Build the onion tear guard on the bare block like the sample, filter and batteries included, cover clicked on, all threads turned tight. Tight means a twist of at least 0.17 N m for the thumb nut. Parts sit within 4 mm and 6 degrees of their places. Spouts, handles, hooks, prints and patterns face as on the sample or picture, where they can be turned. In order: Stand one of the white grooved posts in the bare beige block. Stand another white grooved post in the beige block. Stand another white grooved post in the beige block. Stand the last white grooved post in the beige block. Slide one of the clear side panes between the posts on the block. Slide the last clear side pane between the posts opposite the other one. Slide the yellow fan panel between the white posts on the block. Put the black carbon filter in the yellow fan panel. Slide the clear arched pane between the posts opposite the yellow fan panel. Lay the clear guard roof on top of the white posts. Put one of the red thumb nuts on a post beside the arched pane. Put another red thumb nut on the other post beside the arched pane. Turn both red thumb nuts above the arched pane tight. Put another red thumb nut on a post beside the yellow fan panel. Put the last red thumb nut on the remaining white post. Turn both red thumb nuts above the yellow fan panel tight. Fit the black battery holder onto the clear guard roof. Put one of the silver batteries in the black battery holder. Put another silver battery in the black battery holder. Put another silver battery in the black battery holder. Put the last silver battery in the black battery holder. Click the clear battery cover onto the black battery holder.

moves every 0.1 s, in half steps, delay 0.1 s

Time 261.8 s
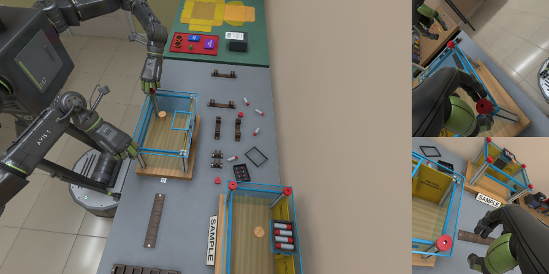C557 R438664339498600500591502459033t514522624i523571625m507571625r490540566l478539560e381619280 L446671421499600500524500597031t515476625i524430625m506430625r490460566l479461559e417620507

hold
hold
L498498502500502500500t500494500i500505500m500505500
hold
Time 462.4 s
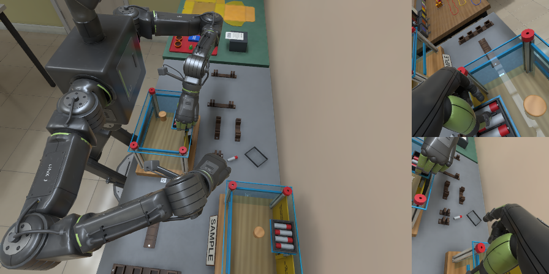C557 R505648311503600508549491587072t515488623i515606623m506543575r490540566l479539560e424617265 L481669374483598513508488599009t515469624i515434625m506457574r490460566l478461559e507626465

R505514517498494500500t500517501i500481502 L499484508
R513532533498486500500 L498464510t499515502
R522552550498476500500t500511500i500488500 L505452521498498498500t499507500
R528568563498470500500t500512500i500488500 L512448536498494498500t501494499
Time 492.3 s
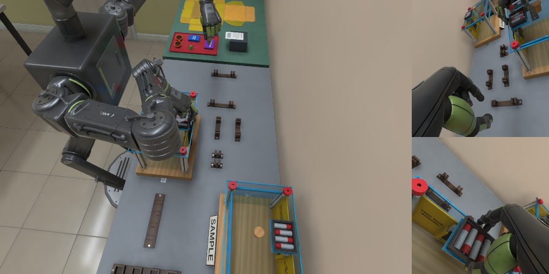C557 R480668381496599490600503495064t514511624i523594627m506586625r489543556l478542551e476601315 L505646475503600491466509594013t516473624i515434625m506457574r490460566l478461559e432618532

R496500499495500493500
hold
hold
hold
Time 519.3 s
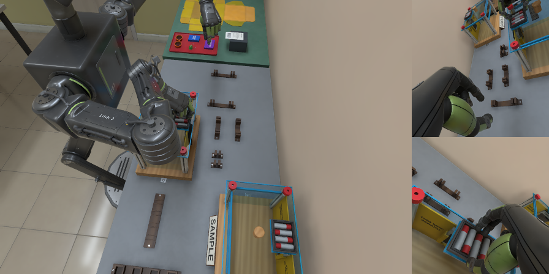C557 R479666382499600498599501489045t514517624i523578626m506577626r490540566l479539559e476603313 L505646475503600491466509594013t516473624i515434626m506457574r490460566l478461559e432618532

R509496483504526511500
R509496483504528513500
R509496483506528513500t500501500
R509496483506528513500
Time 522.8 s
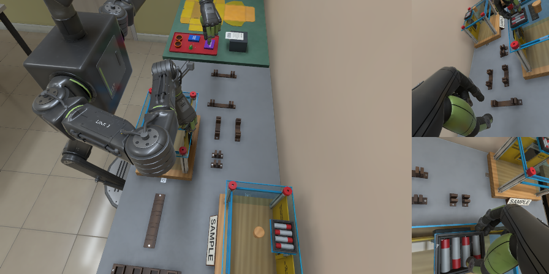C557 R483668375478596516573528437045t515517624i524577625m506578625r490540566l479539559e473605307 L505646475503600491466509594013t516473624i515433626m506457574r490460566l478461559e432618532

R507496491i499514500m501513500 Lt500522500i500478500
R506478491i500508500m500511500
R501456492m499503500
R500448490500494498500
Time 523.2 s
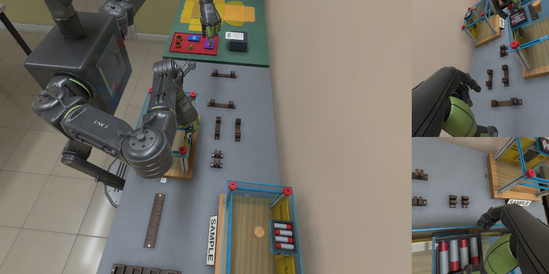C557 R484665374477596517573529437070t515505624i523590625m507591625r490540566l479539559e472604305 L505646475503600491466509594045t515494624i515412626m506457574r490460566l478461559e432618532

R499448484501484496500i500499500
R498456471501474494500m500499500
R500466460501468492500
R503474454502464490500
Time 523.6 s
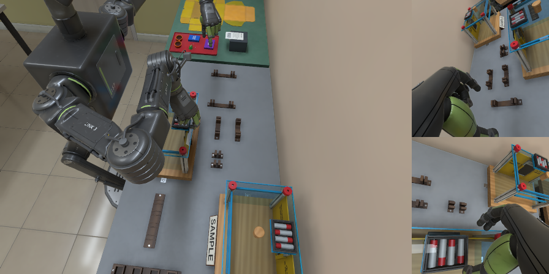C557 R484656369478596515581527448070t515504624i524589625m506590625r490540566l479539559e468600300 L505646475503600491466509594047t516496624i515411626m506457574r490460566l478461559e432618532

R504480452502464490500
R502486452502464490500
R502488452502462490500
R502488452501462492500
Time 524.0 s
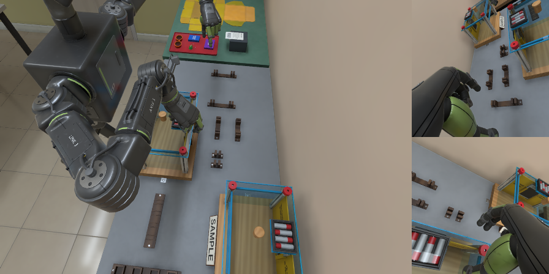C557 R485652359481598511594521472070t515504624i524589625m506589625r490540566l479539559e456602287 L505646475503600491466509594047t516496624i515411626m506457574r490460566l478461559e432618532

R500488451501464492500
R500488449502464490500
R502488450502464490500
R502488450502464490500
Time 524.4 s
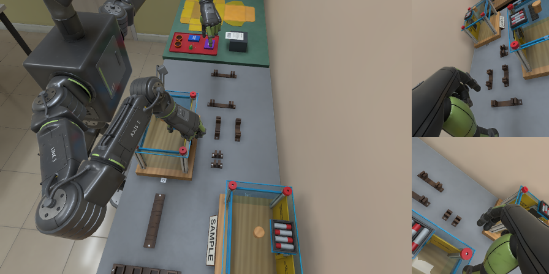C557 R486650349484598507599516499070t515504624i524589625m506589625r490540566l479539559e441607275 L505646475503600491466509594047t516496624i515411626m506457574r490460566l478461559e432618532

R502488452502462490500
R502488450502462490500
R502488450502464490500
R502488450502464490500
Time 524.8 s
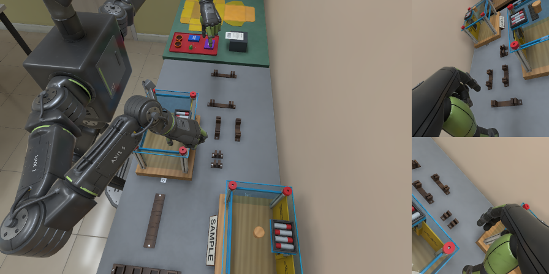C557 R487648339489599506596509527070t515504624i524589625m506589625r490540566l479539559e426611269 L505646475503600491466509594047t516496624i515411626m506457574r490460566l478461559e432618532

R500488451502462490500
R500488451502462490500
R502488452499462492500
R502488452499462492500
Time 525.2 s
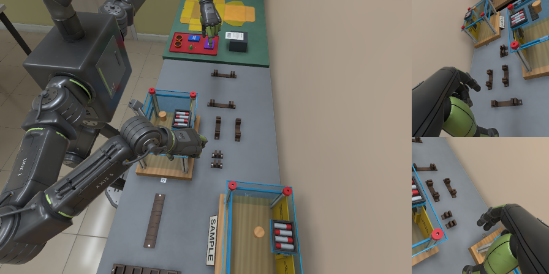C557 R488646330494600505587503549070t515504624i524589625m506589625r490540566l479539559e414614266 L505646475503600491466509594047t516496624i515411626m506457574r490460566l478461559e432618532

R502488452502464490500
R502492452502464490500
R502496452502462490500
R501502456502464490500
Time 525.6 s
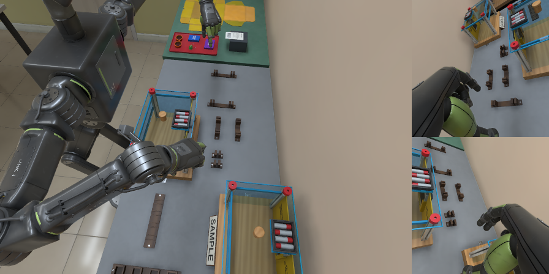C557 R489644318499600506568496573070t515504624i524589625m506589625r490540566l479539559e409615266 L505646475503600491466509594047t516496624i515411626m506457574r490460566l478461559e432618532

R500508462501468492500
R498518473499476494500
R500522486499484496500
R499514494
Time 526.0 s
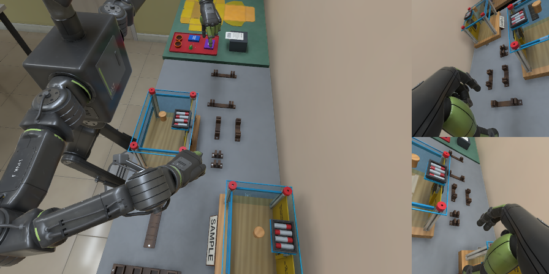C557 R489646311504600507551492586070t515504624i524589625m506589625r490540566l479539559e408616266 L505646475503600491466509594047t516496624i515411626m506457574r490460566l478461559e432618532

R498504500
hold
hold
hold
hold
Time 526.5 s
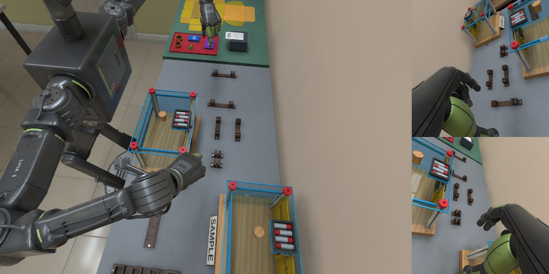C557 R490648311504600507550492587070t515504624i524589625m506589625r490540566l479539559e408616266 L505646475503600491466509594047t516496624i515411626m506457574r490460566l478461559e432618532

hold
R498498502 L498498502
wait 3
R497500518498508502500
R494502536495516503500
R491502557493526505500
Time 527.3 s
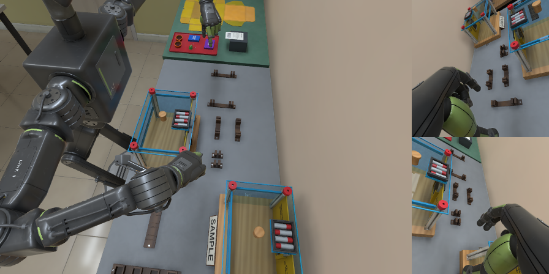C557 R489648313503600506553494585070t515504624i524589625m506589625r490540566l479539559e408616266 L505646475503600491466509594047t516496624i515411626m506457574r490460566l478461559e432618532

R491504571493532505500
R490506577491536507500e530488503 Le500502500
R490508577491536509500
R491506580491536507500
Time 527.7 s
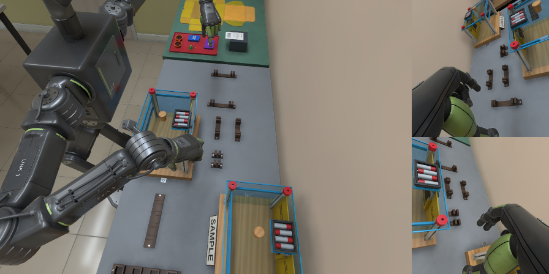C557 R488650328499600498572502570070t515504624i524589625m506589625r490540566l479539559e411615266 L505646475503600491466509594047t516496624i515411626m506457574r490460566l478461559e432618532

R492508578493536507500
R490506577493538507500
R490506577493538507500
R490506577491538507500e610466548
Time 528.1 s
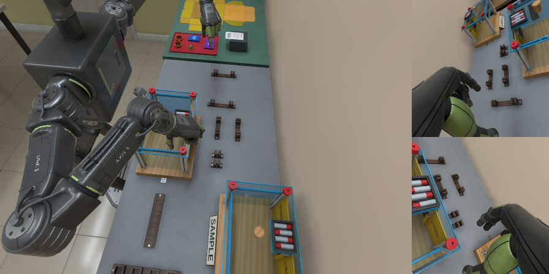C557 R486651344493599492587510548070t515504624i524589625m506589625r490540566l479539559e427611269 L505646475503600491466509594047t516496624i515411626m506457574r490460566l478461559e432618532

R490508577491538507500e614460563
R490508577491538507500e613456579
R490508577493538509500
R492512574493536509500
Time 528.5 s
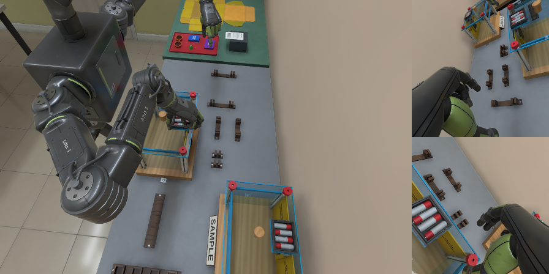C557 R484653361485598488596517521070t515504624i524589625m506589625r490540566l479539559e451603282 L505646475503600491466509594047t516496624i515411626m506457574r490460566l478461559e432618532

R491518571493536507500
R490528561493532505500
R493536545493524505500
R494540523497514504500
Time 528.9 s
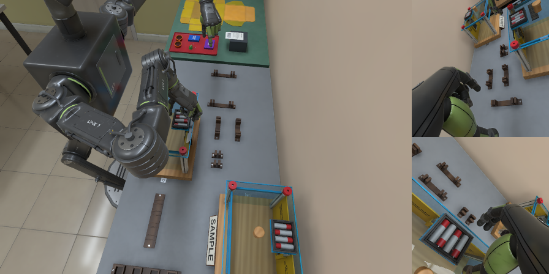C557 R483658375478597486598522496070t515504624i524589625m506589625r490540566l479539559e470599303 L505646475503600491466509594047t516496624i515411626m506457574r490460566l478461559e432618532

R495540505500506502500
R496536497
R498530498
R498516500
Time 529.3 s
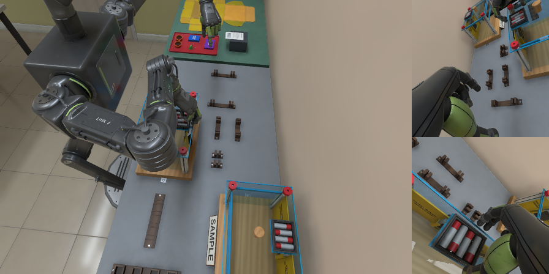C557 R482667377476596486597523491070t515504624i524589625m506589625r490540566l479539559e474603309 L505646475503600491466509594047t516496624i515411626m506457574r490460566l478461559e432618532

R498504500
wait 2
L498498498
hold
R499498496
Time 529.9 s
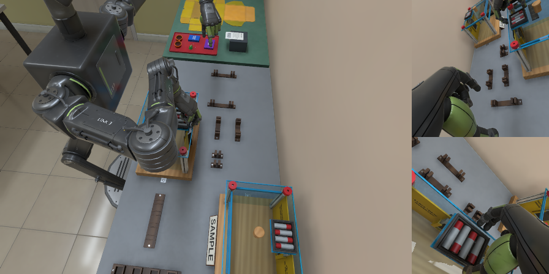C557 R482668377476596486597523491070t515504624i524589625m506589625r490540566l479539559e474605309 L505646475503600491466509594047t516496624i515411626m506457574r490460566l478461559e432618532

hold
hold
hold
R496498497
R492498499
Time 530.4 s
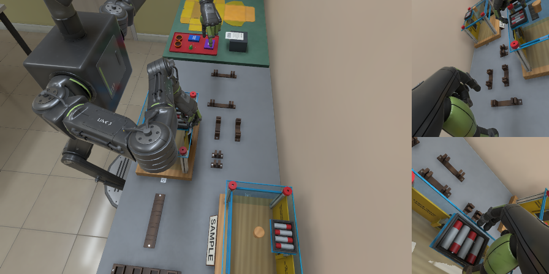C557 R482668377476596486597523491070t515504624i524589625m506589625r490540566l479539559e474605309 L505646475503600491466509594047t516496624i515411626m506457574r490460566l478461559e432618532

R490498500
R490498500
R490498500
R488498500
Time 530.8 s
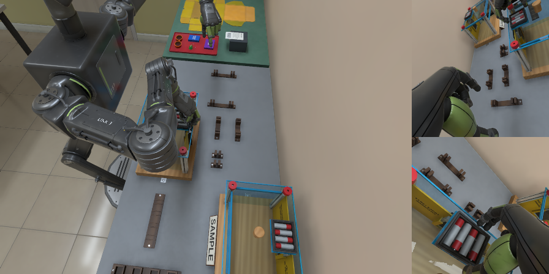C557 R481668377476596486597523491070t515504624i524589625m506589625r490540566l479539559e475605309 L505646475503600491466509594047t516496624i515411626m506457574r490460566l478461559e432618532

R488498500
R489500502
R489500502
R488498502
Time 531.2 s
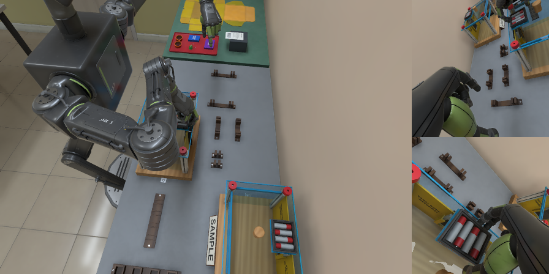C557 R479668377476596486597523491072t515504624i523591625m506591625r490540566l479539559e475605310 L505646475503600491466509594047t516496624i515411626m506457574r490460566l478461559e432618532

R498498498500500500500
Ri501495501m501497500
Rm501496500
Ri500496501
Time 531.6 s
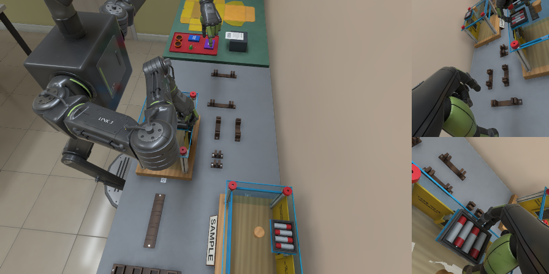C557 R479668377476596486597522491072t515504624i524591625m506591625r490540566l479539559e475605310 L505646475503600491466509594047t516496624i515411626m506457574r490460566l478461559e432618532

hold
Ri500496500
Ri500496500
R502500498i500496500m500497499
R507496497
R507476497
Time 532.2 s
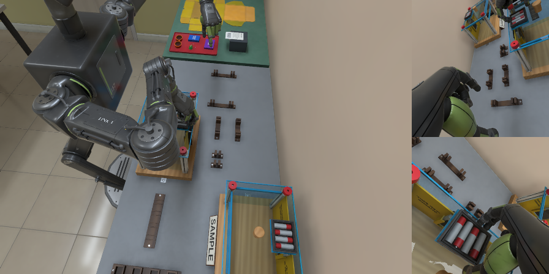C557 R480668377477596486597522491070t515504624i524590626m507590625r490540566l479539559e475605310 L505646475503600491466509594047t516496624i515411626m506457574r490460566l478461559e432618532

R503456496m500501500
R500446488502494498500i500501500m500502501
R500446474505486497500i500503500
R502454452507478495500
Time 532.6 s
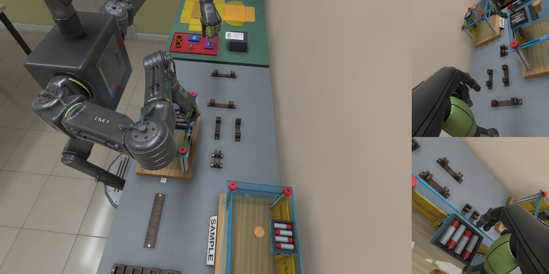C557 R481662377476596486597523492068t515504624i524586626m507588625r490540566l479539559e473601308 L505646475503600491466509594047t516496624i515411626m506457574r490460566l478461559e432618532

R504462434507470493500
R506470426509466493500
R506476424509464493500
R506482422509464493500
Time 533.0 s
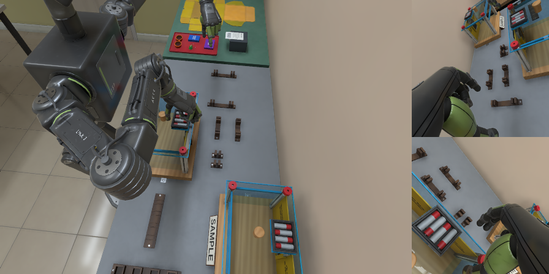C557 R483653365483598488597519514070t515504624i524589626m507589626r490540566l479539559e459602290 L505646475503600491466509594047t516496624i515411626m506457574r490460566l478461559e432618532

R506482422507464493500
R506482422507464491500
R506484422509464493500
R507484420509466493500
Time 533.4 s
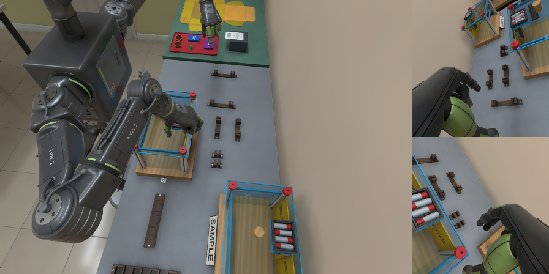C557 R485649349491599491591512540070t515504624i524589626m507589626r490540566l479539559e436609273 L505646475503600491466509594047t516496624i515411626m506457574r490460566l478461559e432618532

R509484420509464493500
R508482422507464491500
R506484422507464491500
R506486422507464491500
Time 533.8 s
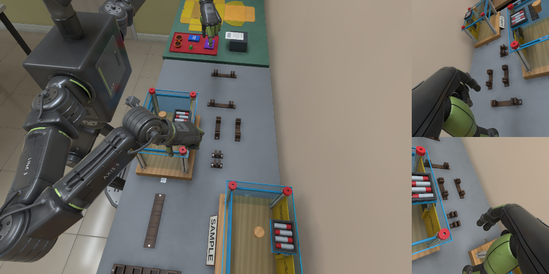C557 R487646332497600497577504563070t515504624i524589626m507589626r490540566l479539559e417614267 L505646475503600491466509594047t516496624i515411626m506457574r490460566l478461559e432618532

R506492424509464493500
R507500430507466493500
R505506440505470493500
R502514460505480495500
